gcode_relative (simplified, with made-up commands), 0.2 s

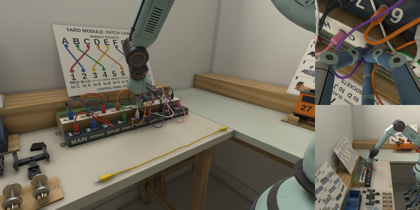R 602 -39 87, 45 -37 -81, 32 92 -24, 2, tips 0 -13 146, 2 1 143, -10 8 147. Base. Camera -39 349 326, 76 -56 -33, -58 -81 4

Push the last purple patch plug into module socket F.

G91 G1 X1.4 Y-2.2 Z4.7 A2.9 B4.1 C0.1 S7.1
M100 (thumb) 0.0 -10.3 3.6
M100 (index) 12.6 7.1 5.2
M100 (middle) -11.3 6.6 5.0
